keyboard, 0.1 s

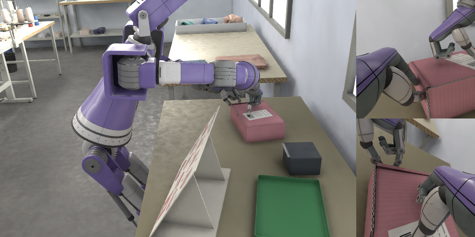R 306 704 1544, 0 100 -3, 42 2 91, 51, tips 7 -31 113, 20 35 72, 6 36 72, -10 32 67. L 247 711 1635, 45 77 -46, -89 45 -12, 6, tips 14 -32 124, 15 -62 126, 6 -44 74, -10 -40 66. Base. Camera 1579, -2 43 90, 100 5 0

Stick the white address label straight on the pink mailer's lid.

R> w1 x15 thumb -1 1 -1 L> x2 index 0 1 -1
